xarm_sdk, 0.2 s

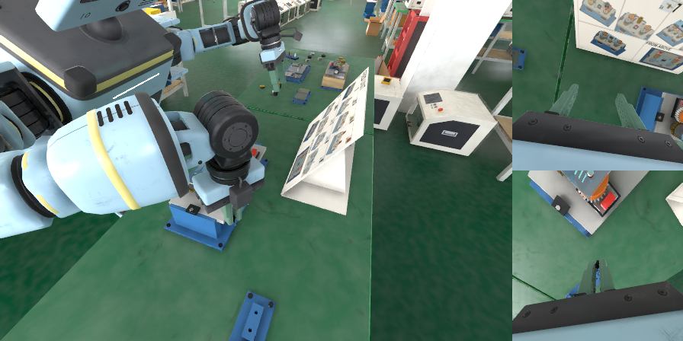R 553 -215 156, 1 -1 -100, 55 83 0, 8. L 478 328 197, 31 0 -95, 1 -100 0, 68. Base. Camera 683 -446 533, -25 68 -69, 93 36 2
right.set_servo_cartesian([552.6, -214.8, 156.3, -179.8, 0.5, 146.6])
right.set_gripper_position(65)
left.set_servo_cartesian([478.2, 328.2, 196.5, 179.7, -18.1, 0.9])
left.set_gripper_position(528)
base.move(0.0, 0.0, 0.0)

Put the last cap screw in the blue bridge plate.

right.set_servo_cartesian([529.6, -180.3, 181.3, -180.0, -0.2, 169.1])
right.set_gripper_position(0)
left.set_servo_cartesian([478.3, 328.2, 196.6, 179.7, -18.1, 0.9])
base.move(-0.1, 0.0, 0.0)
